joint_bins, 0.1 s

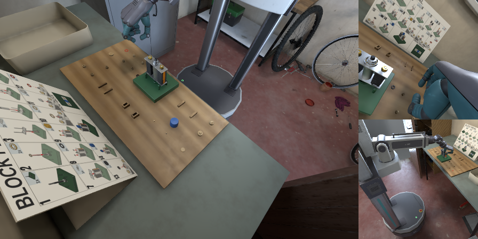R joints 16 82 10 -1 -44 3, 630 -156 938, 2 0 -100, 95 -31 2, 4, tips 18 31 104, 18 64 105, 6 36 86, -9 31 78, -18 32 70. Torso joints 704. Base. Camera 1009 247 1325, -46 -21 -86, -57 81 11

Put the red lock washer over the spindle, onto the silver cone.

136 122 130 133 134 120 12 128 128 128 128 128 128 128 128 128 128 128 128 128 128 128 128 128 128 128
